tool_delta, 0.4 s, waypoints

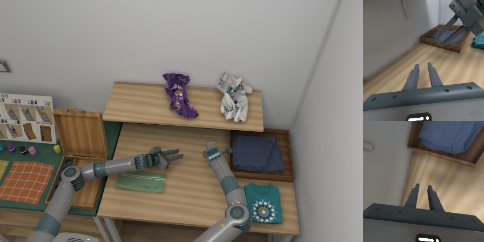R 137 1520 1064, -1 75 66, 11 66 -75, 28. L -34 1525 1049, 71 47 52, 59 0 -81, 30. Base. Camera 1637, -1 76 64, 100 1 0

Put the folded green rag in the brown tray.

R501500502500500500500 L499499501500500500500 B476515513
